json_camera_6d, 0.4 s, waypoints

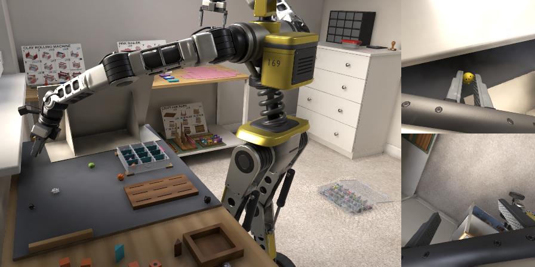R 57 -551 1724, -11 88 47, 94 24 -24, 110. L -567 62 1166, -48 82 33, 1 -37 93, 20. Base. Camera 551, 1 -93 -37
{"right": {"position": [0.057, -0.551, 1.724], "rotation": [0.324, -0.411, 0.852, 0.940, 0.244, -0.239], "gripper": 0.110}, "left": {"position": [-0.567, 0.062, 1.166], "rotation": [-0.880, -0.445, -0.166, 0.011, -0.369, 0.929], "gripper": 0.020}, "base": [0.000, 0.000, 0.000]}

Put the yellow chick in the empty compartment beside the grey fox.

{"right": {"position": [0.057, -0.551, 1.724], "rotation": [0.324, -0.412, 0.852, 0.940, 0.244, -0.239], "gripper": 0.110}, "left": {"position": [-0.507, 0.040, 1.151], "rotation": [-0.865, -0.501, -0.033, 0.176, -0.364, 0.915], "gripper": 0.015}, "base": [0.000, 0.000, 0.000]}
